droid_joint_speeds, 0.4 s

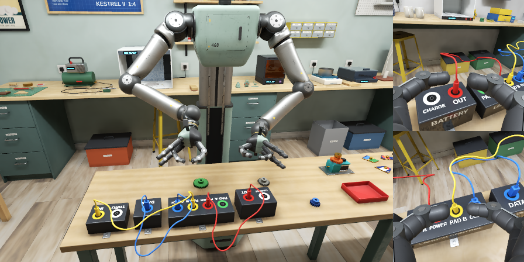R joints 30 45 -84 108 60 -54 133, 598 -226 193, 88 -14 -45, -18 -98 -5, 19, tips 0 -19 129, 23 101 130, 0 17 130, -23 103 129. L joints 27 30 -91 88 56 -8 131, 584 25 188, 91 -41 -2, -41 -91 2, 20, tips 0 20 129, 23 -102 129, 0 -18 130, -23 -103 129. Torso joints 873. Base. Camera 1265 -269 631, -90 10 -43, 11 99 0

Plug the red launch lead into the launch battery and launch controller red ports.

[-0.40, -0.11, -0.04, -0.07, 0.74, 0.86, -0.68, 0.85, 0.000, 0.000, 0.000, 0.000, 0.000, 0.000, 0.000, 0.000, 0.000, 0.000, 0.000, 0.000, -0.06, 0.26, -0.03, 0.46, 0.06, -0.10, -0.18, 0.85, 0.000, 0.000, 0.000, 0.000, 0.000, 0.000, 0.000, 0.000, 0.000, 0.000, 0.000, 0.000, 0.001, 0.000, 0.000, 0.000]
